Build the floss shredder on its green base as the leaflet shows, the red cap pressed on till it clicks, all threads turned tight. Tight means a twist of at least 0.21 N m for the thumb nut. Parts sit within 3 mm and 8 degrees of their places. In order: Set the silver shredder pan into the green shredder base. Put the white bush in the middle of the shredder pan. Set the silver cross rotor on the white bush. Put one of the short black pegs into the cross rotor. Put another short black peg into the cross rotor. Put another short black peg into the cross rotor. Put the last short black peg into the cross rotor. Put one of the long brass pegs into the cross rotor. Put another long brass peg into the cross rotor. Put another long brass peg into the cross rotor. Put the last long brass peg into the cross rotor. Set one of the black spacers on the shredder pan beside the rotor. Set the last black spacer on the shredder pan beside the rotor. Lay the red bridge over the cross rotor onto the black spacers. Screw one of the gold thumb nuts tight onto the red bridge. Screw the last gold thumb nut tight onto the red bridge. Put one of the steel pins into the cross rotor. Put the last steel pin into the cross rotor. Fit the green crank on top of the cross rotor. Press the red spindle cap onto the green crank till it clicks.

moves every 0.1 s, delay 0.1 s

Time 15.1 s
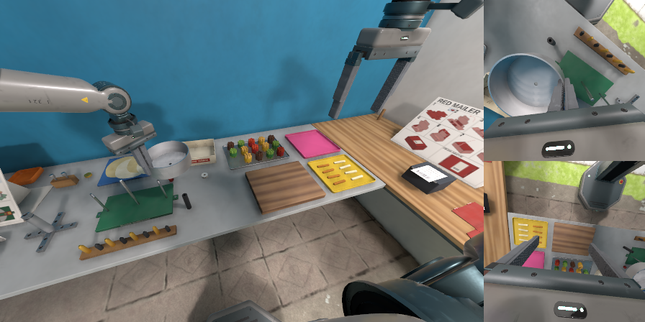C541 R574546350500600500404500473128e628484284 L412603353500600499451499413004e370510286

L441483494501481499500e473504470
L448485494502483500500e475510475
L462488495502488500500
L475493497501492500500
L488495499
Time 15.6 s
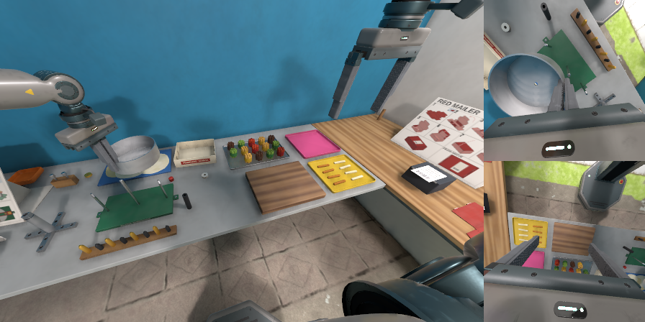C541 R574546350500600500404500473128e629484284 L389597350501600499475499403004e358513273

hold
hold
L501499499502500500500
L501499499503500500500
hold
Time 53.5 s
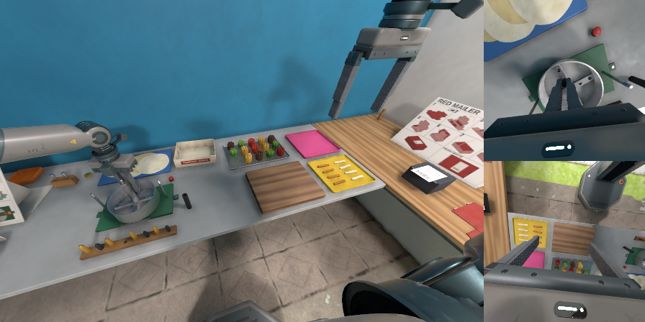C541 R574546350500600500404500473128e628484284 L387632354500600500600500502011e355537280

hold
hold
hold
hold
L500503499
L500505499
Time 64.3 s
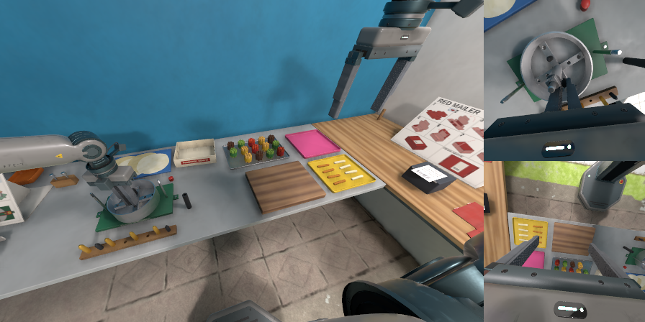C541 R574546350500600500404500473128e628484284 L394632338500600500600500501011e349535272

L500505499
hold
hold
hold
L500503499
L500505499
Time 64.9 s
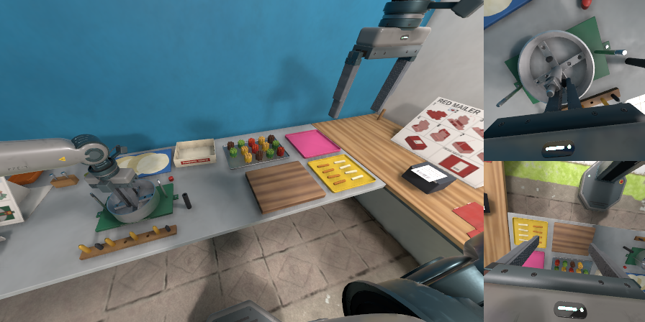C541 R574546350500600500404500473128e628484284 L394634339500600500600500501011e349536272

hold
L500503499500499500510
L501501499500499500508
L501500499
L500493499
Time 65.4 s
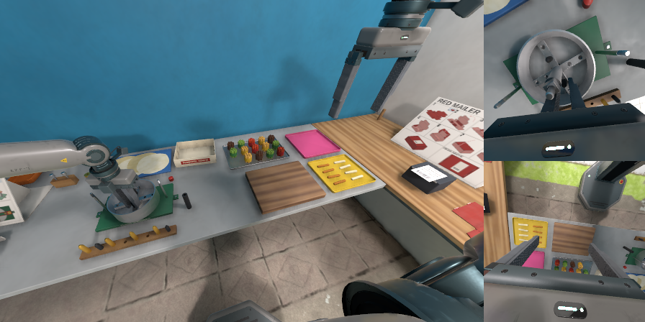C541 R574546350500600500404500473128e628484284 L394635339500600500600500502019e350537273

L500485499
L500471499e501483496
L500459498e502477495
L500448499
L500445498500501500500
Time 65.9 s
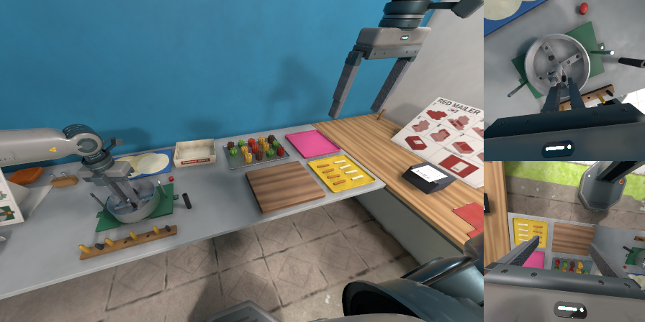C541 R574546350500600500404500473128e628484284 L394624338500600500600500502019e349532271

L499451496500502500500
L497463493499504500500
L494481486499508500500
L492497478500513500505
L489511471500518500500
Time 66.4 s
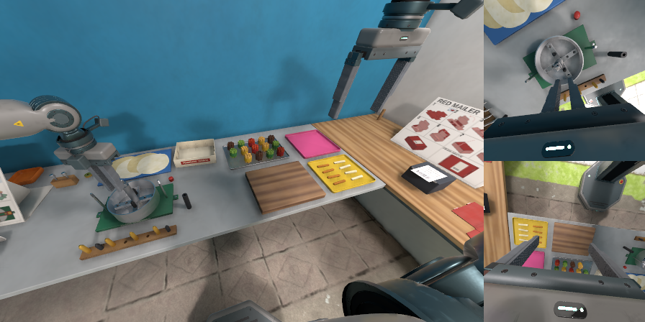C541 R574546350500600500404500473128e628484284 L392607334500600500600500493024e347524263

L487519467500520500500e485510474
L487524465500521500500
L487525464500522500500
L487525464500522500500
L486525464500522500500
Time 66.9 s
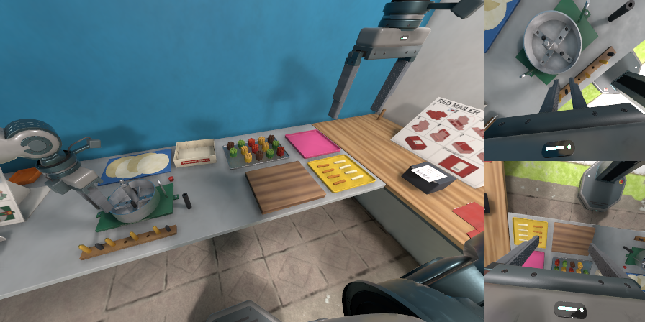C541 R574546350500600500404500473128e628484285 L387615321500600500593500464024e341529253

L486525464499521500500
L487525465499521500500
L489521470500518500500
L491517475500515500500
L494512483500510500500
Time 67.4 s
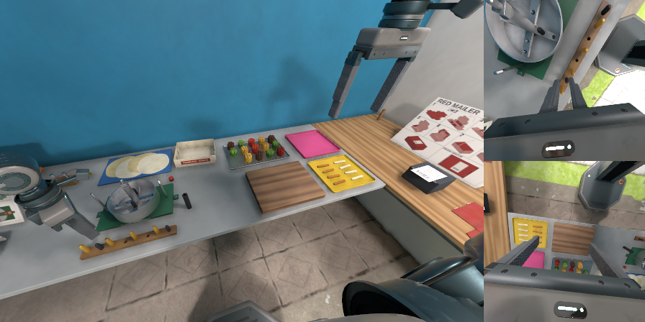C541 R574546351500600500404500473128e628484285 L381626306500600500577500436024e335537239

L497507490500506500500
L499503495
Le501496502
hold
hold
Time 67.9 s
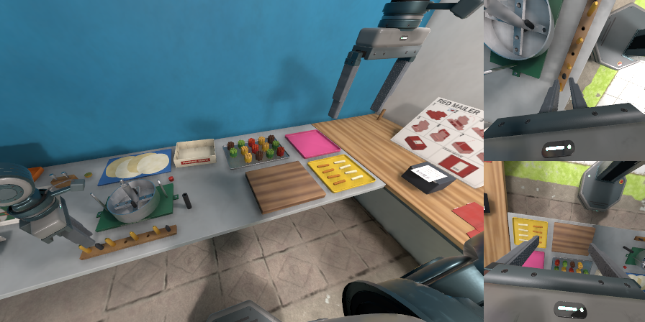C541 R574546351500600500404500473128e628484285 L380628303500600500572500431024e334540234

hold
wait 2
L501507499
L501515499
L500525499
L500530499500500501500e501507510
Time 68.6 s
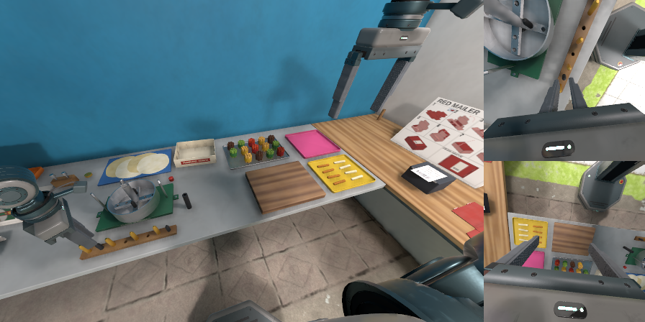C541 R574546351500600500404500473128e628484285 L380631303500600500572500431024e334540235

L500528499
L501522499
L500515499e500512503
L500510499e499512500
L500506499
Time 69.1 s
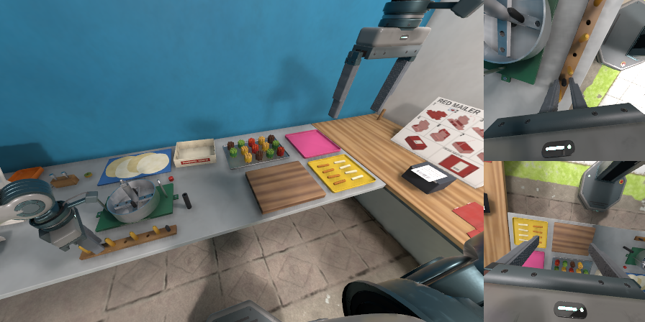C541 R574546351500600500404500473128e628484285 L380641303499600499572500431024e334544238

hold
hold
hold
L500501499500500500475
hold
hold
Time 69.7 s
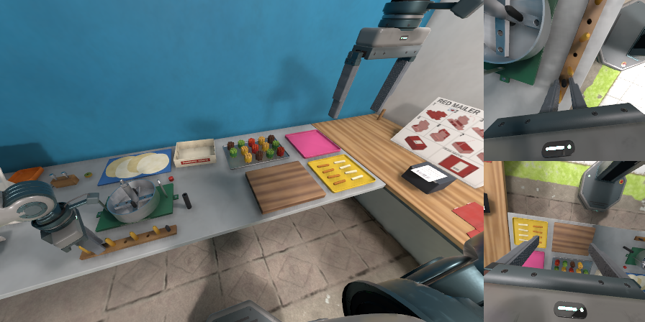C541 R574546351500600500404500473128e628484285 L380642303499600500572500431012e334546238

hold
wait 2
L500493499
L500484499
L501469499
L501458500
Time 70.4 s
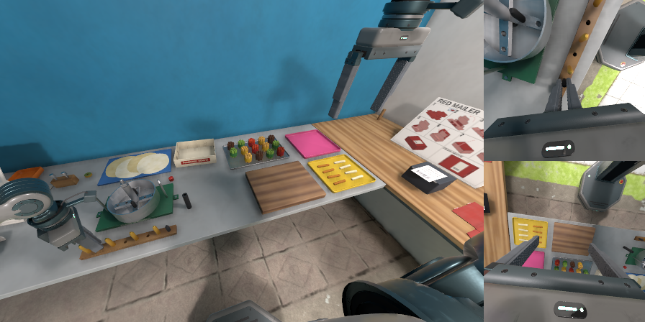C541 R574546351500600500404500473128e628484285 L380637303499600500572500431011e334545236

L501453503500502500500
L501454509500504500500
L502462522500508500500e506479517
L503470535499513500500
L504474548499518500500
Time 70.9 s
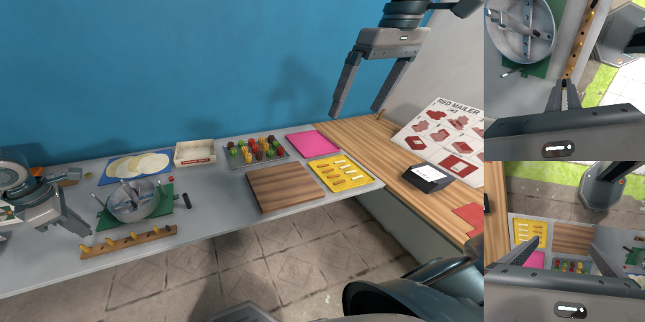C541 R574546351500600500404500473128e628484285 L380619308500600500567500426011e335539236

L505475555500521500500
L505475557501522500500
L504476556501521500500e521484547
L504483550501519500500e520487541
L503494541501515500500
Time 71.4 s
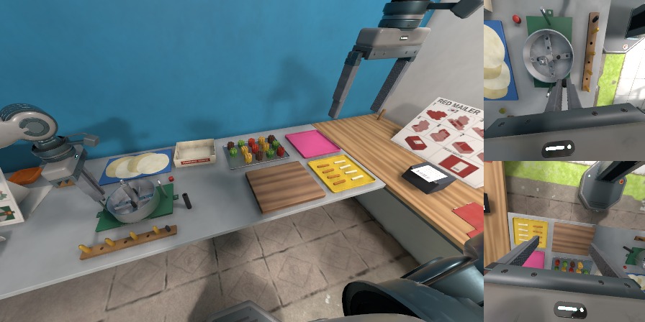C541 R574546350500600500404500473128e628484285 L382608332500600499541499409011e342531256

L502513528501511500500
L500529517501507500500
L500541507
L500543501
L500535499
